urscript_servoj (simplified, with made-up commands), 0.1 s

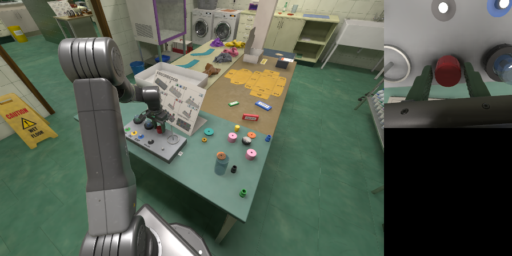R joints 45 49 78 0 54 -142, 403 -436 76, 0 0 -100, 99 13 0, 45. Torso joints 472. Base. Head -52 45. Camera -119 -66 696, 43 -56 -71, -79 -62 0
servoj([0.7854, 0.8479, 1.3570, -0.0013, 0.9384, -2.4828])
rq_move(150)
set_torso([0.472])
set_base([0.000, 0.000, 0.0000])
set_head([-0.9082, 0.7866])

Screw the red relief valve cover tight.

servoj([0.7851, 0.8501, 1.3561, -0.0020, 0.9384, -2.6654])
